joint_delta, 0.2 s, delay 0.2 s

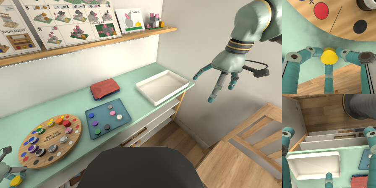R joints 110 56 -82 108 -125 141 91, 423 -305 1114, 0 0 -100, 0 100 0, 142, tips 0 -82 147, 71 41 147, -71 41 147. L joints 75 114 -108 121 -122 70 -64, 159 554 806, 0 0 -100, 60 -80 0, 31, tips 0 23 145, 20 -11 145, -20 -12 145. Torso joints 341. Base. Camera 106 1 1380, 72 -1 -69, -1 -100 0

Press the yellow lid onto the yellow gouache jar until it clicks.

R500499500499500500500500 L504426644458521657514485t500486494i483510492m518510491 B500500500
